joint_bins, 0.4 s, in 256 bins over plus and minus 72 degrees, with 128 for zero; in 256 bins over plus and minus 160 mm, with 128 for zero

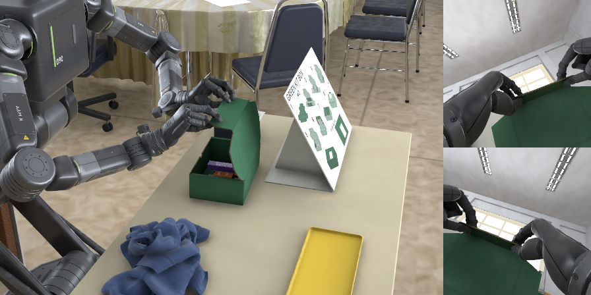R joints 39 40 -75 106 -86 -55 130, 507 -64 213, 89 41 -17, 19 1 98, 0, tips 15 42 124, 22 54 125, 6 54 126, -10 43 56, -22 41 51. L joints 45 41 -84 106 -83 -61 130, 506 65 213, 90 -40 -17, -19 0 -98, 0, tips 15 -42 122, 22 -54 125, 1 -55 123, -10 -43 56, -22 -42 51. Torso joints 313. Base. Camera 877 -1444 869, -22 86 -46, 97 25 0

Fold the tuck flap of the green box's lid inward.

128 128 128 128 128 128 128 0 128 128 128 128 128 128 128 127 127 128 128 128 128 128 128 128 128 128 127 127 128 129 0 128 128 128 128 128 128 128 128 128 128 128 128 128 128 128 128 128 128 128
